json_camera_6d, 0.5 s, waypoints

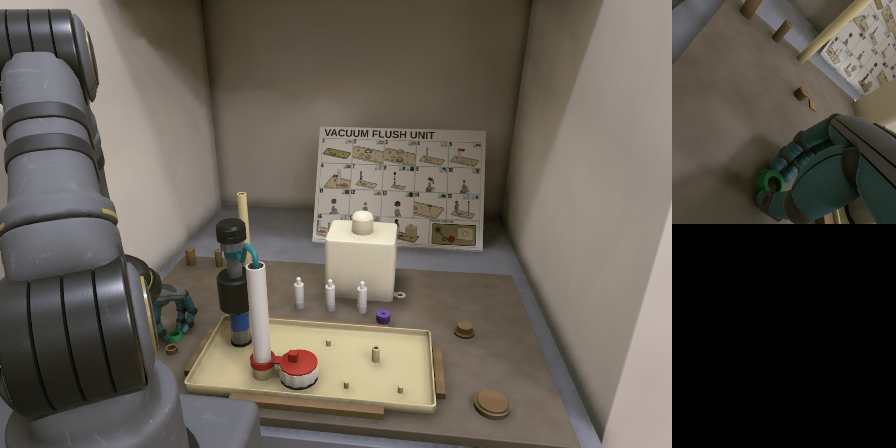R -283 186 851, 1 92 40, 55 -34 77, 19, tips 13 23 104, 18 55 105, 3 55 106. Base. Camera 541, 0 -92 -40
{"arm": {"position": [-0.283, 0.186, 0.851], "rotation": [-0.837, -0.214, 0.504, 0.548, -0.338, 0.766], "gripper": 0.019, "thumb": [0.013, 0.023, 0.104], "index": [0.018, 0.055, 0.105], "middle": [0.003, 0.055, 0.106]}, "base": [0.000, 0.000, 0.000]}

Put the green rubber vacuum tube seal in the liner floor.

{"arm": {"position": [-0.282, 0.172, 0.845], "rotation": [-0.838, -0.215, 0.502, 0.546, -0.338, 0.767], "gripper": 0.004, "thumb": [0.013, 0.026, 0.104], "index": [0.018, 0.053, 0.105], "middle": [0.003, 0.053, 0.105]}, "base": [0.000, 0.000, 0.000]}
